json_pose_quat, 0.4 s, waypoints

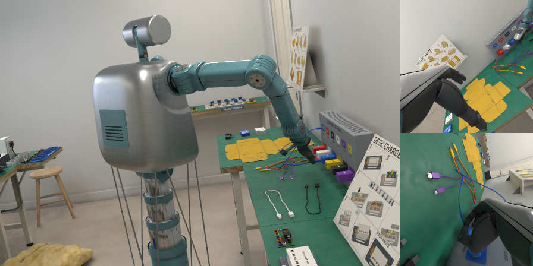R 406 -521 865, 35 -36 -87, 71 70 0, 0, tips 19 37 106, 20 52 107, 6 44 73. L 423 151 1171, 18 -18 -97, -68 69 -26, 96, tips 15 12 123, 21 -106 124, 4 -106 125. Base. Camera -1151 -1555 1424, 67 72 -20, 70 -69 -15
{"right": {"position": [0.406, -0.521, 0.865], "rotation": [0.238, 0.374, 0.891, -0.100], "gripper": 0.000, "thumb": [0.019, 0.037, 0.106], "index": [0.020, 0.052, 0.107], "middle": [0.006, 0.044, 0.073]}, "left": {"position": [0.423, 0.151, 1.171], "rotation": [0.051, -0.378, 0.917, -0.121], "gripper": 0.096, "thumb": [0.015, 0.012, 0.123], "index": [0.021, -0.106, 0.124], "middle": [0.004, -0.106, 0.125]}, "base": [0.000, 0.000, 0.000]}

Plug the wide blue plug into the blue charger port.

{"right": {"position": [0.416, -0.529, 0.867], "rotation": [0.236, 0.376, 0.891, -0.097], "thumb": [0.019, 0.050, 0.098], "index": [0.022, 0.039, 0.099], "middle": [0.006, 0.044, 0.069]}, "left": {"position": [0.423, 0.150, 1.171], "rotation": [0.050, -0.378, 0.917, -0.120]}}
